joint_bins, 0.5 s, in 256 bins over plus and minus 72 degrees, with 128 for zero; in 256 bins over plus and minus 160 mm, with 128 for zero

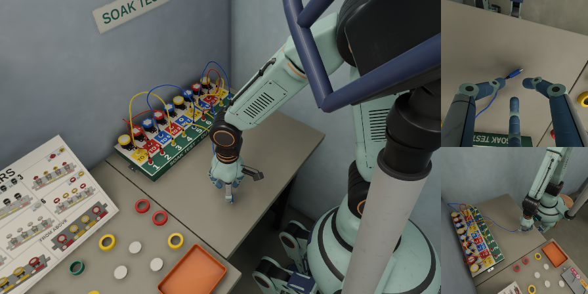R joints -22 4 132 -5 34 -46, 291 131 50, -1 2 -100, 32 95 2, 36, tips 0 -26 146, 21 12 146, -23 13 146. Torso joints 169. Base. Camera -3 489 781, 43 -49 -76, -77 -64 -3

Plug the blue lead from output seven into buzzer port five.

128 132 133 127 119 128 64 128 128 128 128 128 128 128 128 128 128 128 128 128
